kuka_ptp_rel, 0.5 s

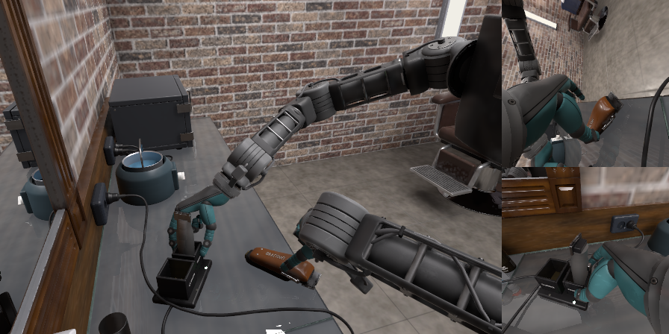R joints 64 33 -77 83 -147 48 -81, 705 -95 49, 24 52 -82, 91 -42 0, 26, tips 16 18 124, 17 74 125, 6 44 63, -10 42 56. L joints 63 36 -73 95 108 -60 -105, 504 -4 73, 37 -43 -82, 75 66 -1, 51, tips 15 -2 124, 15 -92 125, 6 -43 74, -10 -41 66. Torso joints 364. Base. Camera 705 449 509, -21 -86 -46, -97 24 -1

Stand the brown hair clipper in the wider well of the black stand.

R: GRIP(11.6)
L: PTP_REL {A1 -0.47, A2 -1.91, A3 -0.27, A4 -2.50, A5 -0.43, A6 0.23, A7 -1.03}
L: GRIP(47.4)
L: SET_thumb({thumb_x 0.1, thumb_y -4.8, thumb_z 0.5})
L: SET_index({index_x 0.0, index_y 4.2, index_z 0.5})
L: SET_middle({middle_x 0.0, middle_y 0.1, middle_z -1.1})
L: SET_ring({ring_x 0.0, ring_y 0.0, ring_z -1.1})
